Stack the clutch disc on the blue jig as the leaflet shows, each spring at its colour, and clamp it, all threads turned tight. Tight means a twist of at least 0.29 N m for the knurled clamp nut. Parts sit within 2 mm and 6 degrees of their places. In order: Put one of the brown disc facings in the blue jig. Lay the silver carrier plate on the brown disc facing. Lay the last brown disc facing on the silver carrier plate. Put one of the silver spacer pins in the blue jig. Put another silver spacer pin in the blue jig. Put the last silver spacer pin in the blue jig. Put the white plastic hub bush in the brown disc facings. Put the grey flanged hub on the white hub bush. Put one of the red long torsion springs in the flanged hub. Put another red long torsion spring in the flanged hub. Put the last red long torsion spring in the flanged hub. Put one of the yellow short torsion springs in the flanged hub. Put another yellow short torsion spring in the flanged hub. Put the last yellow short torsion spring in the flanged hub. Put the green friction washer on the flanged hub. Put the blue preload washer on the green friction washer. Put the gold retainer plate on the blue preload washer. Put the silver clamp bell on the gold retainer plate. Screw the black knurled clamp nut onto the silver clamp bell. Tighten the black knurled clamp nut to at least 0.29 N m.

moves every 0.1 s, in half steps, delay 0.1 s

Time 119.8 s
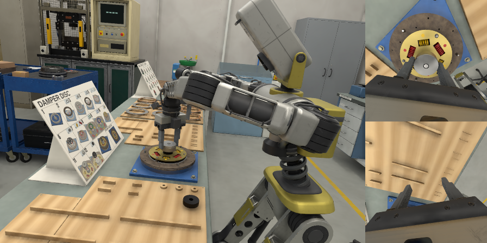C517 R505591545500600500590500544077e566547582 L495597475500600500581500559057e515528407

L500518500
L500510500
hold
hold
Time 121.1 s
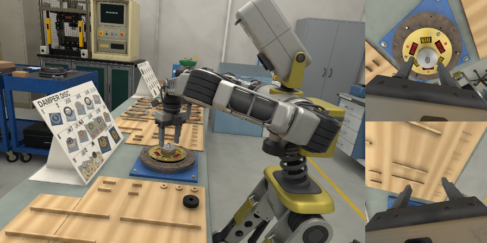C517 R505591545500600500590500544077e566547582 L496593472500600500576500565060e516526406

L530502410500442500500e513474412
L531520406501440498500e515482412
L532526405500440497500
L532528405498442499500
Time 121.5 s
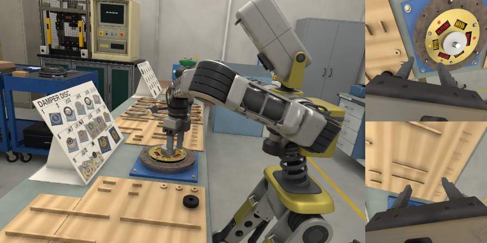C517 R505591545500600500590500544077e566547582 L502593453500600501540500592060e519520387

L530528403500442500500
L530526403500440500500e538492420
L531526406498440499500
L531526406498442499500
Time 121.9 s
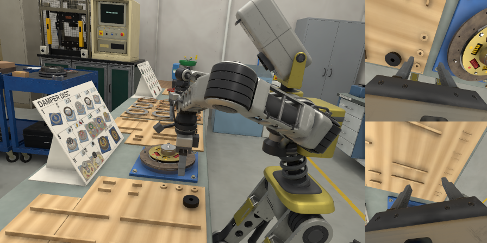C517 R505591545500600500590500544077e566547582 L509599432499600500497500600060e525518369

L531528406500442500500
L527526416500440500500
L522522432498440499500
R500500500 L514516457498454499500e527526460
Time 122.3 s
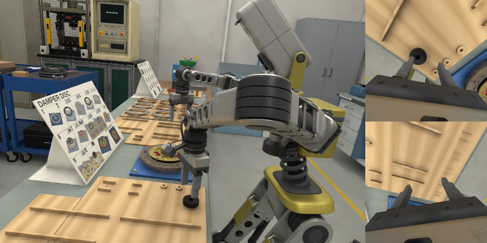C517 R505591545500600500590500544077e566547582 L515605413500600501453499589060e536521352

L507508482e512522479
L501502496500496500500
hold
hold
hold
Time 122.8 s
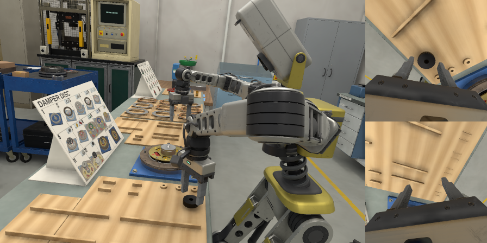C517 R505590545500600500590500544077e566547582 L516607409500600500441499581060e540525346

hold
L500510500
L500520500
L499524502
L499522502
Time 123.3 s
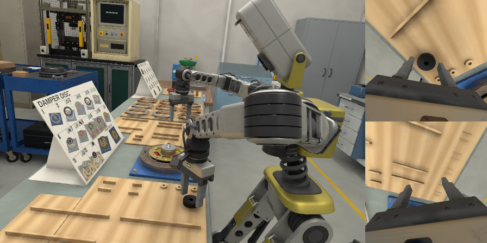C517 R505591545500600500590500544077e566547582 L516609409500600500441500581060e539526346

L500514500
hold
hold
hold
L500500500500500500481
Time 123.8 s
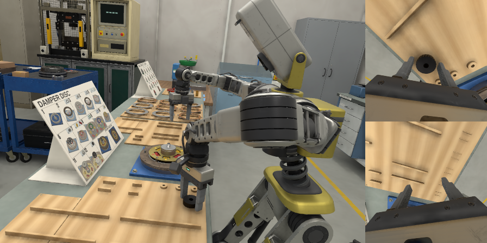C517 R505591545500600500590500544077e566547582 L516612409500600500441500581060e538527347

hold
hold
hold
L500496500
L500482500500500500493
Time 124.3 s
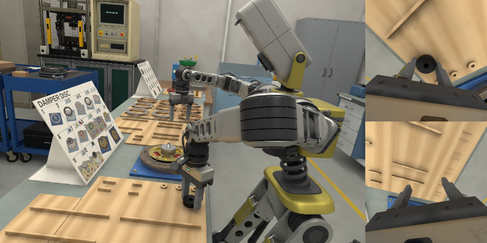C517 R505591545500600500590500544077e566547582 L516612409500600500441500581048e538527347

L498466506500498500504
L486460543500494500500
L473462584500492500500e446468572
L466464604498490499500e437470593
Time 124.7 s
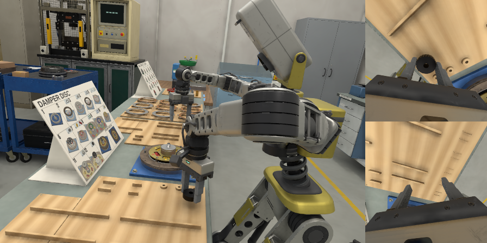C517 R505590545500600500590500544077e566547582 L515606413499600500439499579048e536524349

L465464609500488500500e445476595
L466466607502488501500e454482597
L465464609502488501500e463486596
L465464609502488501500e470492597
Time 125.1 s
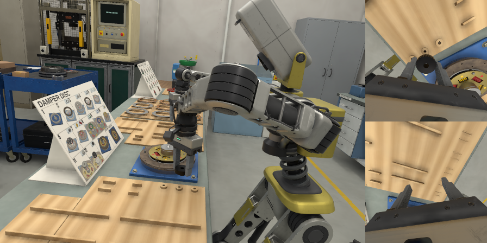C517 R505590545500600500590500544077e566547582 L508599436500600499433501574048e524519370

L465466609502490501500e477496600
L465468609500490500500e483498603
L466472607500488500500e489504602
L471486592502488501500e495512589
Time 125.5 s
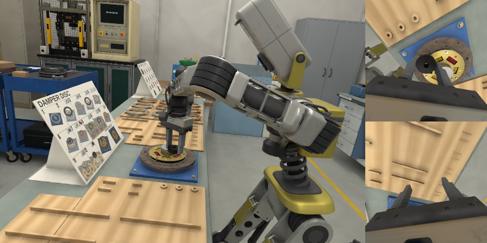C517 R505590545500600500590500544077e566547582 L500591460501600499427501568048e519518393

L476498571502490501500e498516571
L487502538502494501500
hold
L498500499
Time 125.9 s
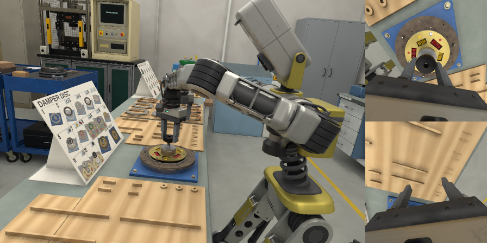C517 R505591545500600500590500544077e566547582 L496590475501600500422501563048e518520408

hold
hold
hold
L498502499
L498508499
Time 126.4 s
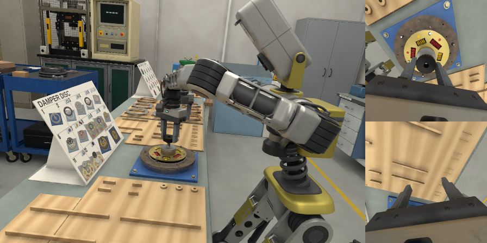C517 R505591545500600500590500544077e566547582 L495590475500600500422500563048e518520408

L500516500
L502518501
L500512500
hold
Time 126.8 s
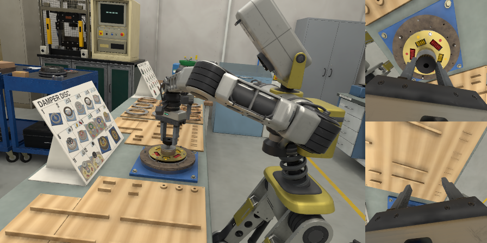C517 R505591545500600500590500544077e566547582 L495593475500600500422500563048e517522408

hold
L500498500500546500500
L500498500500594500500e494514495
L500498500500612500500
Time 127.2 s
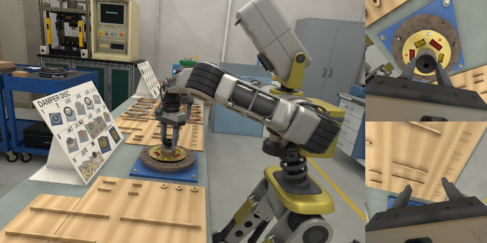C517 R505591545500600500590500544077e566547582 L495593475500600500431500572048e517523408

L500500500500612500500
L500498500500614500500e495516496
L500498500500614500500
L500498500500614500500e497512497
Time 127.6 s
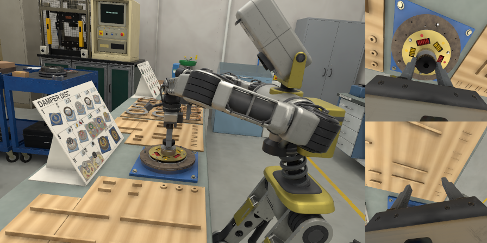C517 R505591545500600500590500544077e566547582 L495594475500600500509500600048e516527407

L500498500500614500500
L500498500500612500500e497512497
L500498500500612500500
L500498500500614500500e497510500
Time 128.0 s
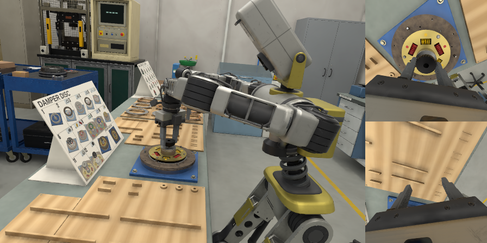C517 R505591545500600500590500544077e566547582 L495594475500600500580500559048e515530406

L500498500500614500500
L500498500500614500500
L500498500500614500500e498510499
L500498500500614500500
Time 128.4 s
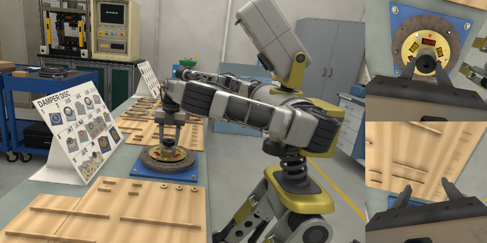C517 R505591545500600500590500544077e566547582 L495594475500600500598500478048e514533406

L500498500500614500500e499504502
L500498500500612500500
L500498500500612500500
L500498500500614500500e499506502
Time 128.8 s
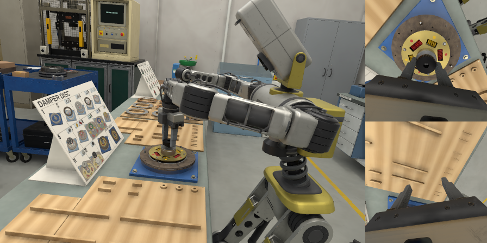C517 R505590545500600500590500544077e566547582 L495594475500600500548500412048e514535406

L500498500500614500500
L500498500500614500500
L500498500500606500500
L500498500500566500500e500500500
